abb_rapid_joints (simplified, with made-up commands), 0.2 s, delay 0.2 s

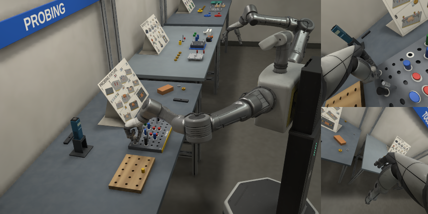R joints 9 110 18 122 99 -72 41, 509 -443 298, 0 0 -100, 100 0 0, 104, tips 9 -10 133, 25 112 135, 7 113 135, -11 113 131. L joints 42 95 -53 117 55 -58 71, 598 523 48, 0 0 -100, -93 -37 0, 4, tips 16 -35 134, 18 -64 136, 7 -48 68, -11 -47 60. Torso joints 584. Base. Camera -357 1548 1000, 53 -70 -48, -81 -58 -5
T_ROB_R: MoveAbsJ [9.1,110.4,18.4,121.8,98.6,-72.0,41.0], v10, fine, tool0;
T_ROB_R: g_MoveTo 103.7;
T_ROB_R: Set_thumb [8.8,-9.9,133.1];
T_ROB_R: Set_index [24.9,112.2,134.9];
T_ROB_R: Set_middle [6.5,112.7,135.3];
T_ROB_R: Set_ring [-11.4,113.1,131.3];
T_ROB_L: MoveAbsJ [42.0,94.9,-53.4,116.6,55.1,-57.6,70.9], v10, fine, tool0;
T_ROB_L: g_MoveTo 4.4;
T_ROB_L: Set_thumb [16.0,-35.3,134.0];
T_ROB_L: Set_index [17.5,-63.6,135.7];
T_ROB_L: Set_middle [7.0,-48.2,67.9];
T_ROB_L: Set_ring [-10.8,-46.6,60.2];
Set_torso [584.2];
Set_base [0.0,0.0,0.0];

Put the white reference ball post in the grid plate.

T_ROB_L: MoveAbsJ [41.9,94.9,-53.5,116.5,54.9,-57.5,70.9], v10, fine, tool0;
T_ROB_L: g_MoveTo 9.1;
T_ROB_L: Set_thumb [15.9,-31.1,134.1];
T_ROB_L: Set_index [17.7,-67.6,135.7];
T_ROB_L: Set_middle [6.9,-48.1,68.5];
T_ROB_L: Set_ring [-10.8,-45.3,60.2];
Set_base [-0.1,-0.1,0.0];
